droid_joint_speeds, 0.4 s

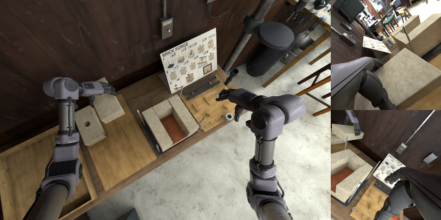R joints 9 20 132 37 -100 -7, 449 -270 361, 0 0 -100, 86 50 0, 96, tips 15 -12 123, 26 104 125, 5 107 125, -16 106 122, -40 102 103. L joints 23 21 89 49 -90 -55, 548 331 249, 3 6 -100, -52 85 4, 96, tips 15 9 123, 27 -116 117, 5 -115 121, -17 -115 116, -41 -106 101. Torso joints 786. Base. Head 0 68. Camera 216 0 934, 37 0 -93, 0 -100 0

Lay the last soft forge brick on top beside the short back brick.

[0.00, 0.00, 0.00, 0.00, 0.00, 0.00, 0.00, 0.000, 0.000, 0.000, 0.000, 0.000, 0.000, 0.000, 0.000, 0.000, 0.000, 0.000, 0.000, 0.000, 0.000, 0.000, 0.22, 0.15, 0.39, 0.19, -0.42, 0.42, 0.02, 0.000, 0.003, -0.001, 0.000, 0.000, 0.000, 0.000, 0.000, 0.000, 0.000, 0.004, 0.002, 0.000, 0.000, 0.000, 0.000, 0.000, 0.000, 0.000, 0.00, 0.00]
